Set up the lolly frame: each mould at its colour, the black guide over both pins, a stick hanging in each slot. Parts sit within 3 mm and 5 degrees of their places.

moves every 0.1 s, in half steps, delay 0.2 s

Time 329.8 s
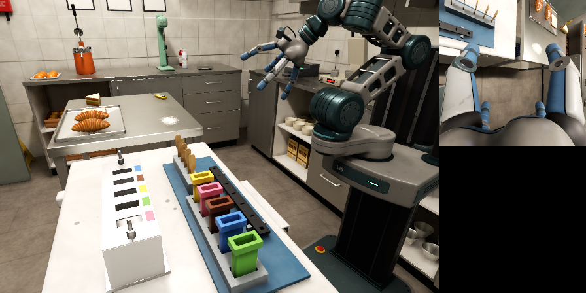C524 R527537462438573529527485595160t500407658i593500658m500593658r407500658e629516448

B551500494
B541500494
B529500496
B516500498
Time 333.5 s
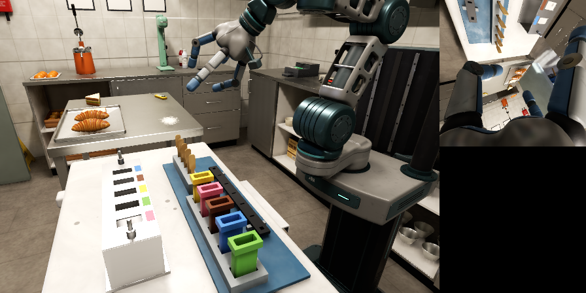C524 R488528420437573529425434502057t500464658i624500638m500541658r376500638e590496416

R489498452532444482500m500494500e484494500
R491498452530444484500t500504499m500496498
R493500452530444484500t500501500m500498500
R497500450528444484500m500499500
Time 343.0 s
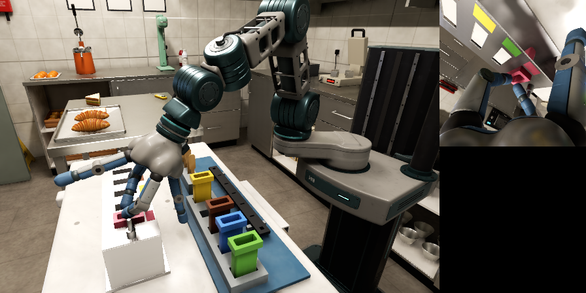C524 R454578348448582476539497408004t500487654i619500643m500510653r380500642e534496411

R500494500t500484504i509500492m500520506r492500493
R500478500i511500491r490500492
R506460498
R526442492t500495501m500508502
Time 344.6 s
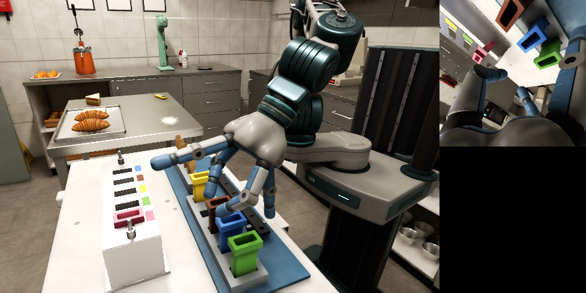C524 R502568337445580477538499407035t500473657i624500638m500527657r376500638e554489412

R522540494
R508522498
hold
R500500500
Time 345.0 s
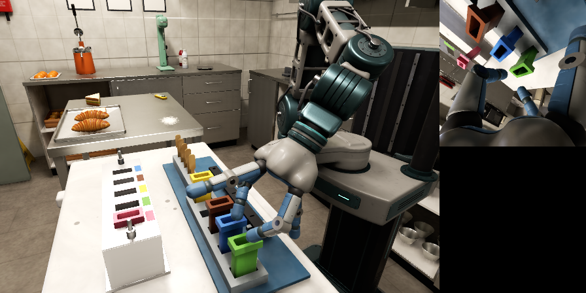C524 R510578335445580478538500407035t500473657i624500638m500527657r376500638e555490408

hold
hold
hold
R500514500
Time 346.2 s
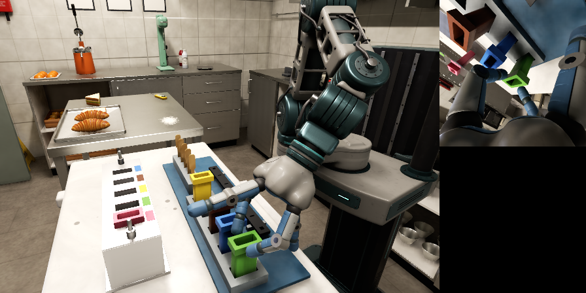C524 R510584335445581478538500407035t500473657i624500638m500527657r376500638e555491404

Rt500505500m500496500
hold
Rt500505500m500496500
Rt500502500m500499500
Rt500503498i499500501m500495498r501500501
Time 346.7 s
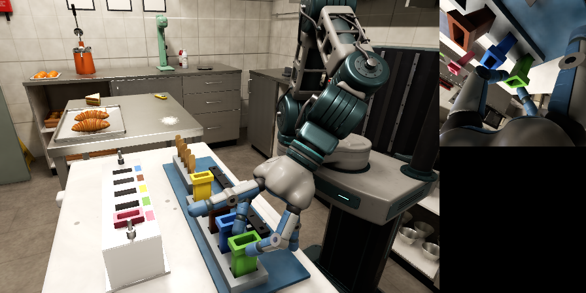C524 R510584335445581477538500407029t500477658i624500638m500525657r376500638e555491404

Rt500507497i495500505m500489495r504500503
Rt500509496i493500506m500484493r507500506
Ri493500506m500485493r507500506
R500488500t500509496i493500505r507500505
R500470500i493500505r507500505
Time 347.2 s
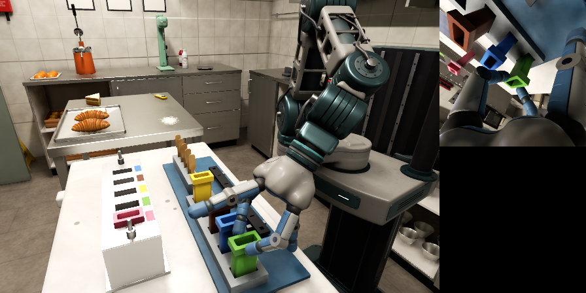C524 R510584335445581477538500407026t500478657i619500643m500523657r381500642e555491404

R498444500i493500505r507500505
R494424502i493500505r507500505
R478412508i493500505r507500505
R460410518r507500504
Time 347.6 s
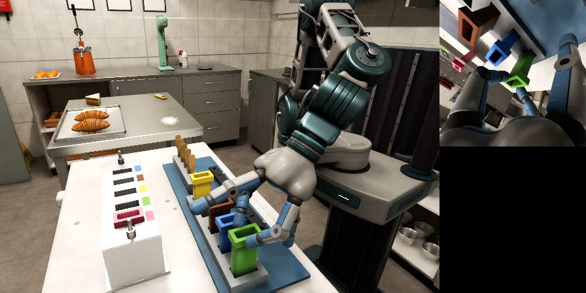C524 R509574335445581477538500407026t500478657i610500650m500523657r390500649e555489410

R440416525i498500501
R424430533i502500498
R412448537i502500498r504500502
R404462541i498500501r505500502
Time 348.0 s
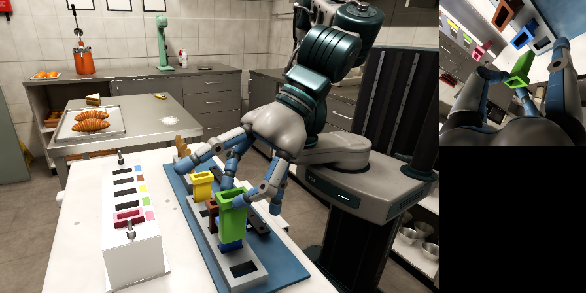C524 R500558339446581477538500408026t500478657i605500653m500523657r397500653e554489418

R400474543i494500503
R398484543
R398496543
R400504543i495500502r501500501e464508506
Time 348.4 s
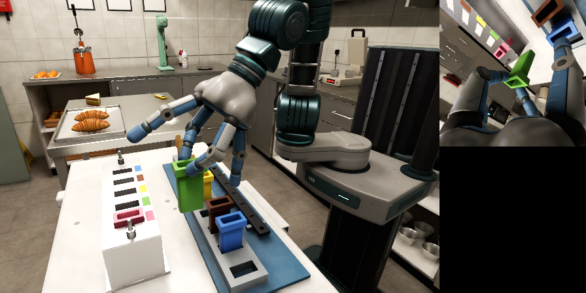C524 R480551347446581478538500407026t500478657i603500653m500523657r401500655e550489421

R402514543
R406526541
R424534531
R454538517
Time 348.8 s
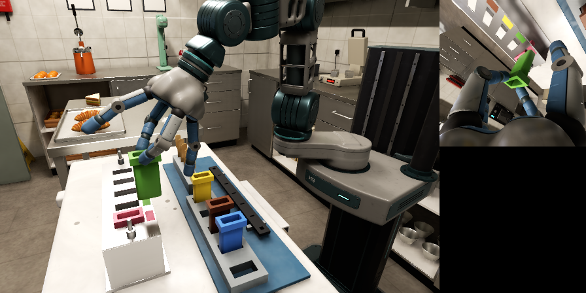C524 R456553357446581478538500407026t500478657i598500655m500523657r402500656e542491421

R480528508
R496514502
hold
hold
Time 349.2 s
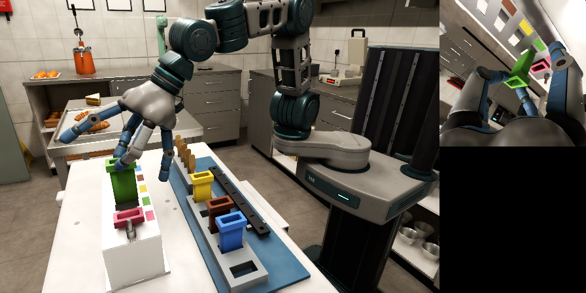C524 R450559360446581478538500407026t500478657i598500655m500523657r403500656e538492420

hold
R498502500498500498500
R496504502498498496500
R496504502
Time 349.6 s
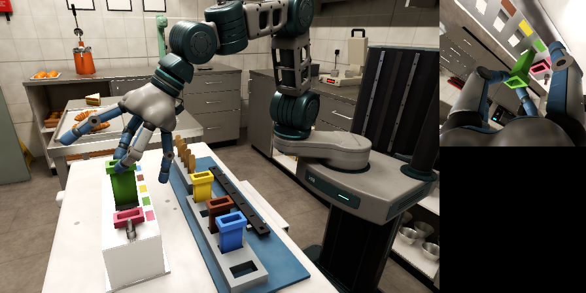C524 R450559360445581477538500407026t500478657i598500655m500523657r403500656e538492420

R498506500
R502512498500500498500
R502520500
R500534500
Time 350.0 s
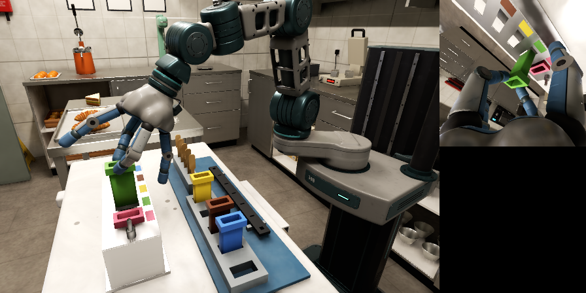C524 R449560360447581476539498408026t500478657i598500655m500523657r403500656e537493420

R500548500
R502562500
R502568500
R502564500
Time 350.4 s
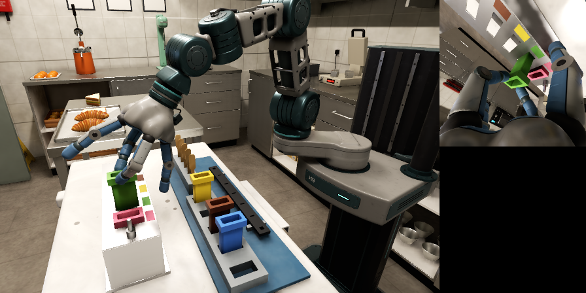C524 R449568360448582476538498408026t500478657i598500655m500523657r403500656e535494419

R500552500
R500530502
hold
hold
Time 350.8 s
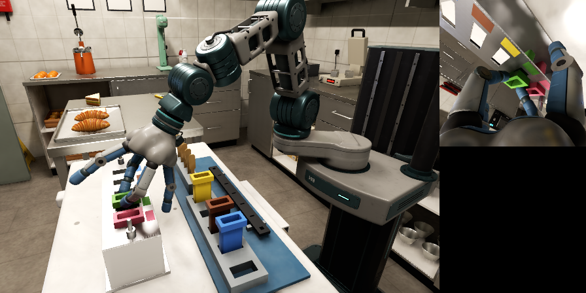C524 R449581360448582477538498408026t500478657i598500655m500523657r403500656e533496417

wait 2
Rt500504498m500492497
Rt500501500m500499500
Rt500498500m500502500
Rt500498500m500503500
hold
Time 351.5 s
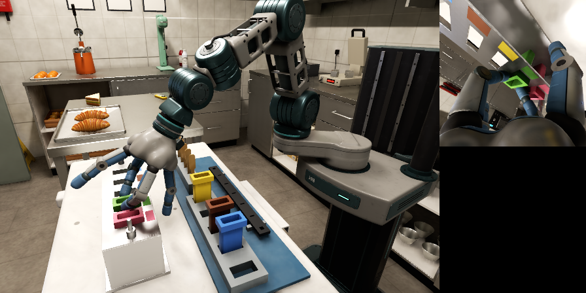C524 R449581360448582476538498408029t500477657i598500655m500525657r403500656e533495417

Rt500498500i502500499r498500499
R500488500
R500470500
R512450508t500499500i511500494r489500494
R532436524t500499500i517500490r485500491
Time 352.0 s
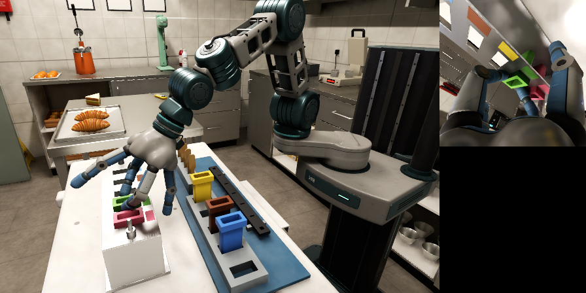C524 R449579360448582476538498408033t500475657i599500655m500526657r401500656e534495417

R554436545i516500490r482500488
R569450557500500502500i512500492r486500490
R579470563t500499500i510500493r489500491
R583484567502502500500i507500494m500501500
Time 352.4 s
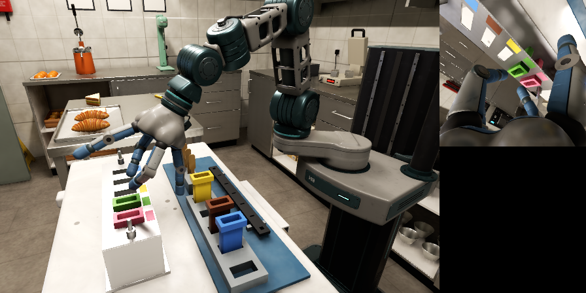C524 R459566368447581476539498408034t500474657i616500645m500527657r383500644e545490429

R585498569
R585512567502500500500i503500498r498500498
R577532563502500500500
R565552555e523502558
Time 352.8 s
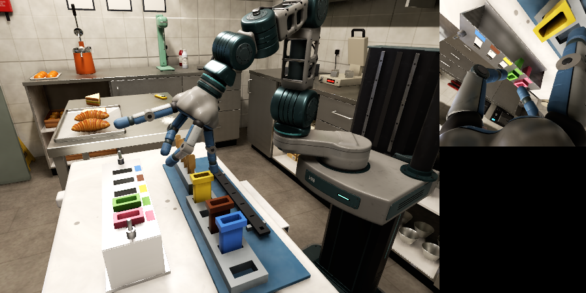C524 R477565382446581477538499408035t500473657i623500639m500527657r377500639e559489445

R550562539e506498534
R528554522e496496508
R510536506
R504518502
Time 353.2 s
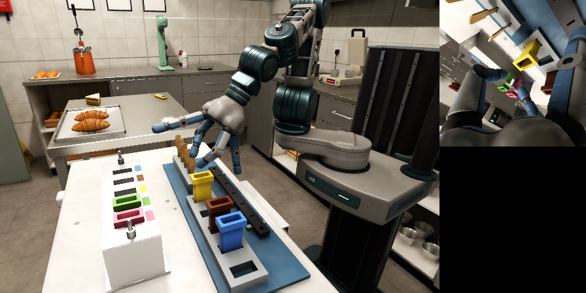C524 R487574390445581477538500407036t500473657i624500638m500527657r376500639e561489453

hold
R500500500
hold
R500502498
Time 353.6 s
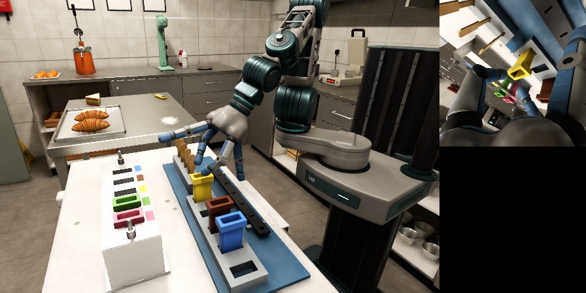C524 R487578390446581478538500407036t500473657i624500638m500527657r376500639e561488453

R500512500
R498526500
R498530500
R500524500
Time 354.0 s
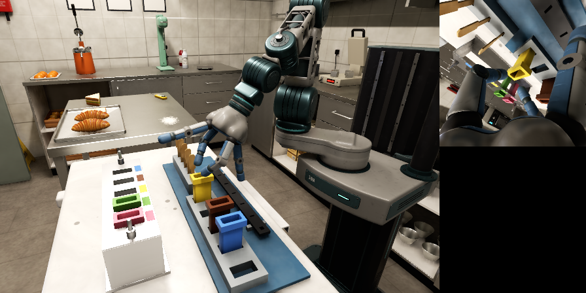C524 R487580390446581478538500407036t500473657i624500638m500527657r376500638e560488451

R500512500
hold
hold
R500500500
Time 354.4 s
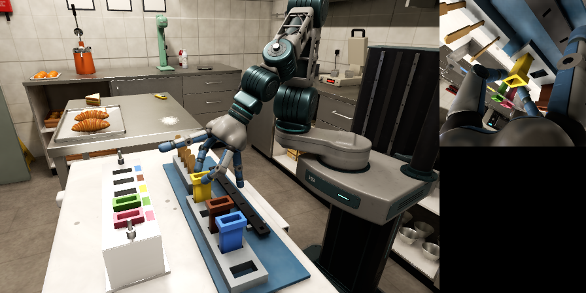C524 R487584390446581478538500407036t500473657i624500638m500527657r376500638e559488449

hold
Rt500504500m500496500
hold
Rt500504500m500496500
Rt500504500m500496500
Rt500501499m500498499
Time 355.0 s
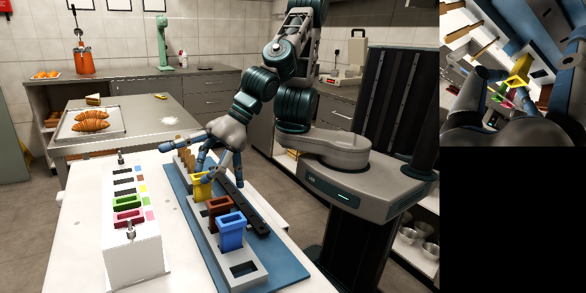C524 R487584390446581478538500407028t500477657i624500638m500524658r376500638e559488449

Rt500504498i499500501m500492497r501500501
Rt500507496i495500504m500487493r505500504
Rt500509496i493500506m500485493r507500506
R500490500i493500506r507500506
R500470500i493500505r507500505
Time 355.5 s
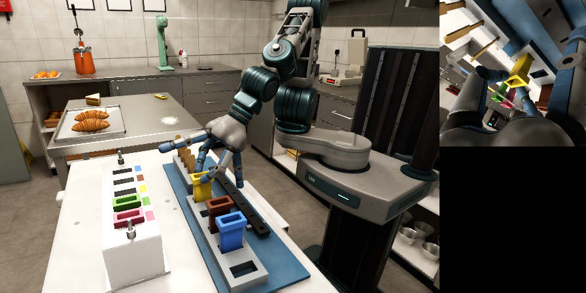C524 R487584390446581478538500407026t500477656i621500641m500522657r379500641e559488449

R496448498i493500505r507500505
R488430494i493500505r507500505
R468422486i493500505r507500505
R444424475i493500505r507500505
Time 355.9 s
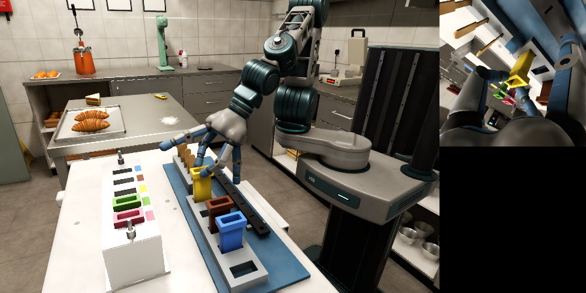C524 R487576390446581478538500407026t500478656i612500647m500522657r388500648e561489453

R426436467
R414450463i498500501r502500501
R408462459i501500499r497500498
R404472459
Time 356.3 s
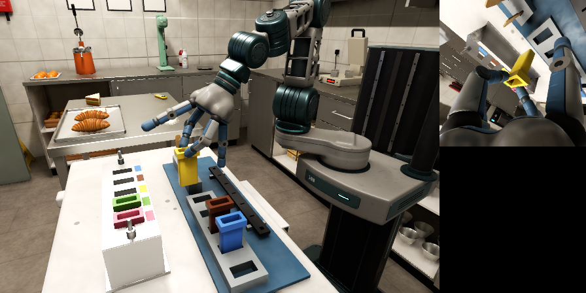C524 R472561384447582478538500407026t500478656i605500653m500522657r395500653e557488446

R404482459i498500501r501500500e431516441
R406492459i496500502r501500501
R422502467
R446514475i497500502r502500501
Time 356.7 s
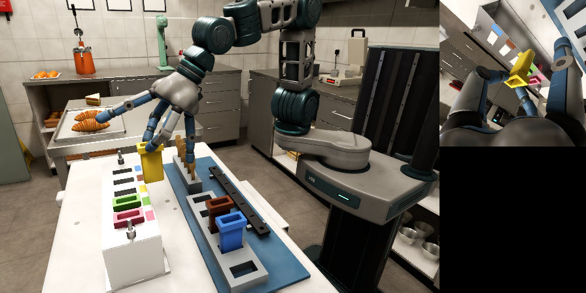C524 R455556376447582478538500407026t500478656i605500652m500522657r394500652e543491433

R472516486i497500502r499500499
hold
Ri500500499r501500501
R502500500500500500500r504500502
